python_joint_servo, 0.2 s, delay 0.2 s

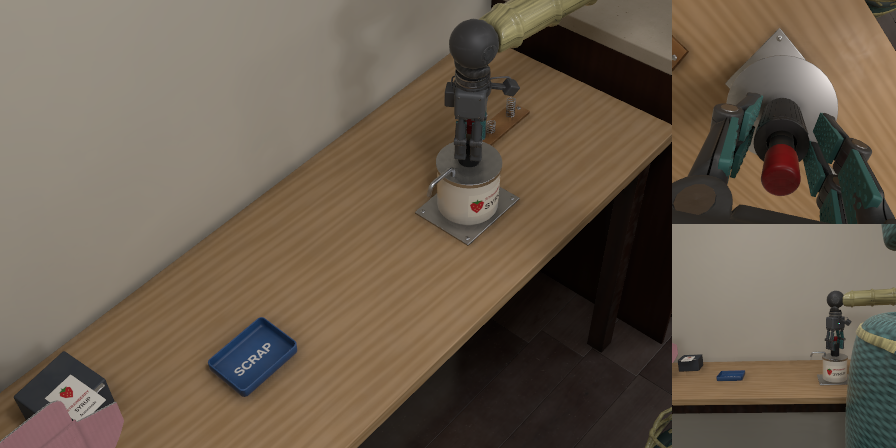R joints 116 43 75 105 109 88 -132, 712 -152 184, 0 0 -100, -20 98 0, 51. Torso joints 503. Base. Camera 272 1220 1502, 33 -60 -73, -91 -41 -7
arm.servo_j([2.026, 0.746, 1.304, 1.836, 1.904, 1.534, -2.308])
arm.gripper.move(0.051)
torso.move(0.503)
base.move(0.000, 0.000, 0.000)

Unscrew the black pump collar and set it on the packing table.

arm.servo_j([2.096, 0.731, 1.210, 1.836, 1.944, 1.478, -1.482])
